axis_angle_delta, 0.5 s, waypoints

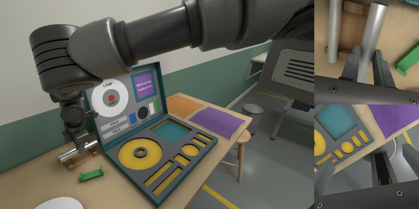R 455 36 460, 0 0 -100, 0 -100 0, 110. L 468 642 80, 16 6 -98, -92 -35 -17, 21. Base. Camera -101 573 546, 80 -39 -47, -43 -90 2

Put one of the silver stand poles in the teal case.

right position: 0.0 0.0 0.0
left position: -9.2 -5.8 4.1; rotation: -0.41 0.91 0.01 5.6; gripper: 1.5
